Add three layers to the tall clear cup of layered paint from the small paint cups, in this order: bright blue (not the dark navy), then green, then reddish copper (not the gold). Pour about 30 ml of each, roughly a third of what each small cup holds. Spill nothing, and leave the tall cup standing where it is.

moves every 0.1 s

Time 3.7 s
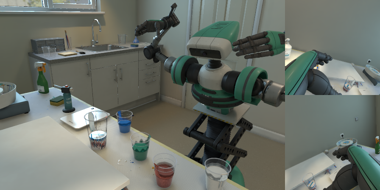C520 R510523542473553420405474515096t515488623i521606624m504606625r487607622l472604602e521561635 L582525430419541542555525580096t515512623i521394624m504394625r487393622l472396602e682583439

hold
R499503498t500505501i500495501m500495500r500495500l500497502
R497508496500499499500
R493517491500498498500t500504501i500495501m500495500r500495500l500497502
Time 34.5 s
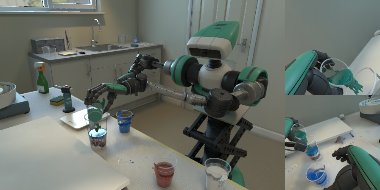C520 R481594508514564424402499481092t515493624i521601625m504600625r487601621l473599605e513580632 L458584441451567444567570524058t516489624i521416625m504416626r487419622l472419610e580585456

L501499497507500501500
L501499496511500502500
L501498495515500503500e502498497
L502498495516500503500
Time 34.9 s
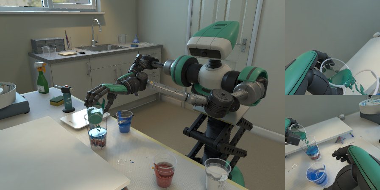C520 R481594508514564424402499481092t515493624i521601625m504600625r487601621l473599605e513580632 L458584440449574455565567535058t516489624i521416625m504416626r487419622l472419610e580585455

L502497495515500503500
L501497496513500503500
L501498497510500502500
L501498498507500501500
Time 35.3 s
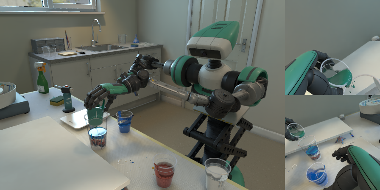C520 R481594508514564424402499481092t515493624i521601625m504600625r487601621l473599605e513580632 L458583439446579470563561548058t516489624i521416625m504416626r487419622l472419610e581585454

L501498499505500501500
L501498499504500501500
L501498499505500501500
L501497498508500502500
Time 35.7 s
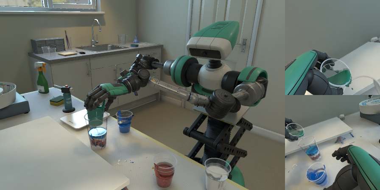C520 R481594508514564424402499481092t515493624i521601625m504600625r487601621l473599605e513580632 L458583438445580477562558553058t516489624i521416625m504416626r487419622l472419610e581585454

L501497497510500502500
L501497495513500503500
L502497494515500503500
L502497495513500502500
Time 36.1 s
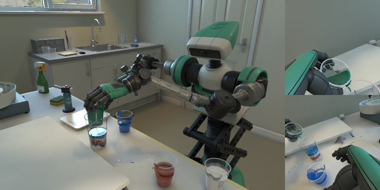C520 R481594508514564424402499481092t515493624i521601625m504600625r487601621l473599605e513580632 L458582437442581492560549563058t516489624i521416625m504416626r487419622l472419610e581586454

L501497496510500502500
hold
L501499499502500501500
L501499500501500500500
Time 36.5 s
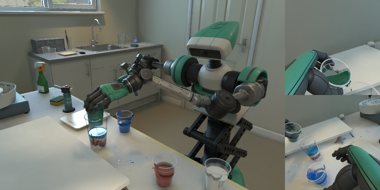C520 R481594508514564424402499481092t515493624i521601625m504600625r487601621l473599605e513580632 L458582436440580500559544567058t516489624i521416625m504416626r487419622l472419610e581586453

hold
L500499501
hold
hold
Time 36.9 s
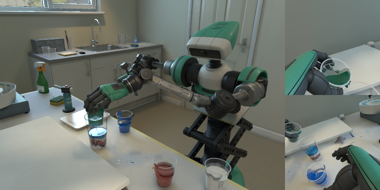C520 R481594508514564424402499481092t515493624i521601625m504600625r487601621l473599605e513580632 L458582436441581500559543568058t516489624i521416625m504416626r487419622l472419610e581586454

hold
hold
hold
hold
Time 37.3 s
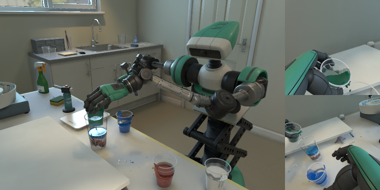C520 R481594508514564424402499481092t515493624i521601625m504600625r487601621l473599605e513580632 L458582436441581500559544568058t516489624i521416625m504416626r487419622l472419610e581586454

hold
hold
hold
hold
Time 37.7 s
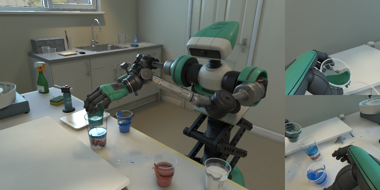C520 R481594508514564424402499481092t515493624i521601625m504600625r487601621l473599605e513580632 L458582436441581500559544568058t516489624i521416625m504416626r487419622l472419610e581586454

hold
hold
hold
hold
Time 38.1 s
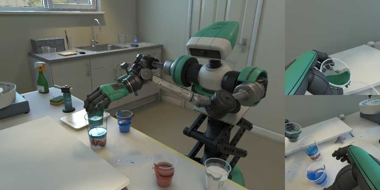C520 R481594508514564424402499481092t515493624i521601625m504600625r487601621l473599605e513580632 L458582436441581500559544568058t516489624i521416625m504416626r487419622l472419610e581586454

hold
hold
hold
hold
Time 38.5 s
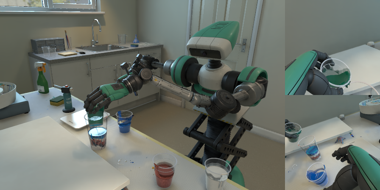C520 R481594508514564424402499481092t515493624i521601625m504600625r487601621l473599605e513580632 L458582436441581500559544568058t516489624i521416625m504416626r487419622l472419610e581586454

hold
hold
hold
hold
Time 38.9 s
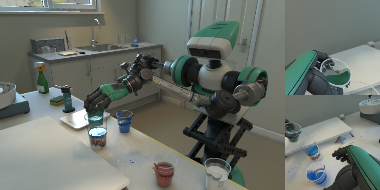C520 R481594508514564424402499481092t515493624i521601625m504600625r487601621l473599605e513580632 L458582436441581500559544568058t516489624i521416625m504416626r487419622l472419610e581586454

L505500498502499501500
L511502495504497502500
L519506492506495503500e516512483
L527509490509494504500
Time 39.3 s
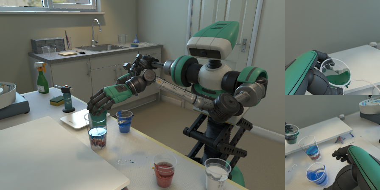C520 R481594508514564424402499481092t515493624i521601625m504600625r487601621l473599605e513580632 L463583434438579502555541572058t516489624i521416625m504416626r487419622l472419610e585589449

L536515489512492504500
L542519491514491505500
L544523494514490506500
L544526496514490506500
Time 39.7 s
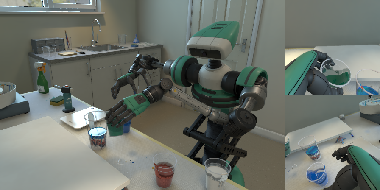C520 R481594508514564424402499481092t515493624i521601625m504600625r487601621l473599605e513580632 L479591430432573507542530586058t516489624i521416625m504416626r487419622l472419610e599602440

L541528498515491505500e537530490
L537530500515491505500e535527494
L532531501514490505500e531526499
L526531501514491505500e527525503
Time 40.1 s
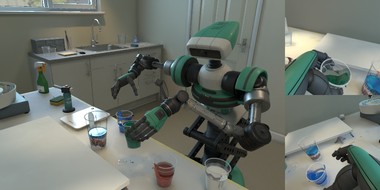C520 R481594508514564424402499481092t515493624i521601625m504600625r487601621l473599605e513580632 L495604430424564511526514595058t516489624i521416625m504416626r487419622l472419610e614615438

L519528501512492505500e521521505
L512525501509494504500
L507519500505496502500
L503514500503498500500
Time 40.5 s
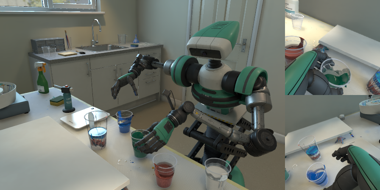C520 R481594508514564424402499481092t515493624i521601625m504600625r487601621l473599605e513580632 L501614430420558512517502599058t516489624i521416625m504416626r487419622l472419610e621622440

L501508500
L500504501t500483498l500501500
L500502501t500491501i500504501m500500499r500497500l500496500
L500501500t499506501i500493501m500491500r500490500l500488498
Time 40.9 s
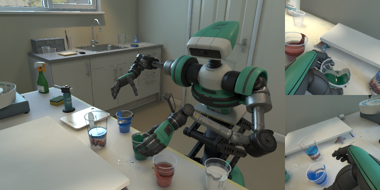C520 R481594508514564424402499481092t515493624i521601625m504600625r487601621l473599605e513580632 L501617430420558512516501599058t516489625i521415626m504415626r487418622l472418610e622623440

L500501500t499517500i500489500m500485500r500485501l501485497
L500501500500500500500t499518499i500485499m500486500r500484500l500486495
Li500490499r500490499
Lt500504499m500498499
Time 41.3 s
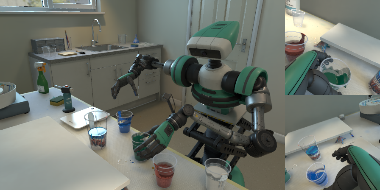C520 R481594508514564424402499481092t515493624i521601625m504600625r487601621l473599605e513580632 L501617430420558513516501599092t515507624i521400625m504400626r487400622l472401605e622624440

Ll500499500
Ll500501501
L500500500l500500501
hold
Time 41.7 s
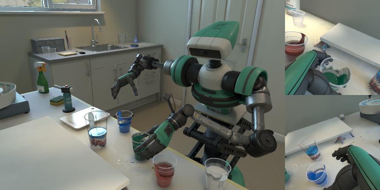C520 R481594508514564424402499481092t515493624i521601625m504600625r487601621l473599605e513580632 L501617430420558513516501599092t515507624i521399625m504400625r487399621l472401605e622624440

L503498500
L507496499
L513492498
L519487497
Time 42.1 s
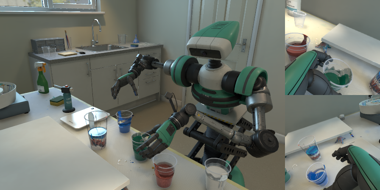C520 R481594508514564424402499481092t515493624i521601625m504600625r487601621l473599605e513580632 L504616430420558513516501599092t515507624i521399625m504400625r487399621l472401605e624623439

L526482496500499500500e520492491
L532478495500498500500t500498500i500501500m500501500r500502500l500499500e523490490
L535474492500494501500i500502500e522491491
L535473489500491501500r500501500e518491493
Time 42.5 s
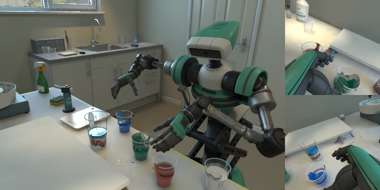C520 R481594508514564424402499481092t515493624i521601625m504600625r487601621l473599605e513580632 L517606427419557509511501599090t515505624i521401625m504400625r487400621l472401605e633620436

L532473482501488502500e513490494
L528475473501485502500e509491495
L521483464500484502500e505492496
L514490458500485502500
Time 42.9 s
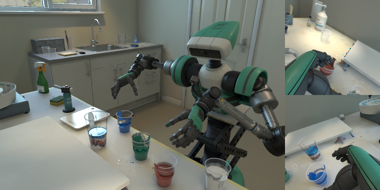C520 R481594508514564424402499481092t515493624i521601625m504600625r487601621l473599605e513580632 L529596415417555492491501600089t515505624i521401625m504401625r487401621l472401605e638616433

L508497460500487502500
L503502466500489502500
L500505476500492501500
L499505486500495500500
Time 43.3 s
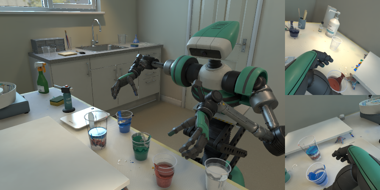C520 R481594508514564424402499481092t515493624i521601625m504600625r487601621l473599605e513580632 L531596400418553479475500597089t515505624i521401625m504401625r487401621l472401605e637616433

L499502494
hold
hold
hold
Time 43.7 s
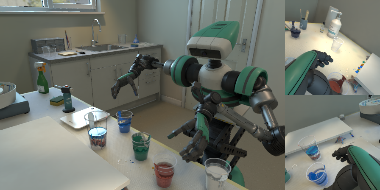C520 R481594508514564424402499481092t515493624i521601625m504600625r487601621l473599605e513580632 L531597398418553477473500596089t515505624i521401625m504401625r487401621l472401605e636616433

hold
L498504500
L496508499
L493514498
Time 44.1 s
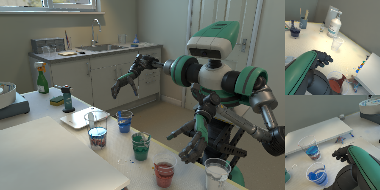C520 R481594508514564424402499481092t515493624i521601625m504600625r487601621l473599605e513580632 L530599398418553477473500596089t515505624i521401625m504401625r487401621l472401605e636617434

L490519497e499505502
L488524496e497506503
L487524496t500496500i500503500m500504500r500503500e495507504
L487522497t500494500i500506500m500506500r500505500l500501501
